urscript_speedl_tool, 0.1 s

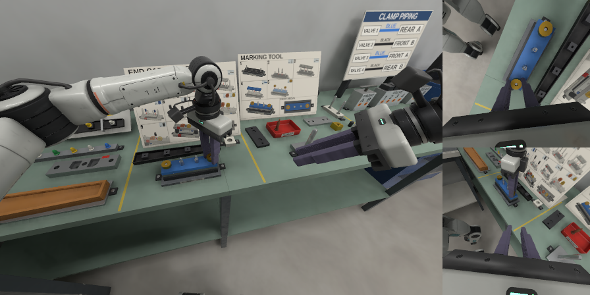R 200 272 250, -59 74 32, 47 0 88, 25. L -34 366 332, 0 100 0, -73 0 68, 27. Base. Head 2 44. Camera 429, 0 70 72, 100 0 0

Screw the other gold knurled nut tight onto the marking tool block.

speedl(in_tool([0.000, 0.000, 0.000, 0.00, 0.00, 0.00]), a=5) # right
rq_move(204) # right
speedl(in_tool([-0.004, 0.002, 0.001, 0.00, 0.00, 0.00]), a=5) # left
rq_move(167) # left
set_base([0.000, 0.000, 0.00])
set_head([0.00, 0.00])
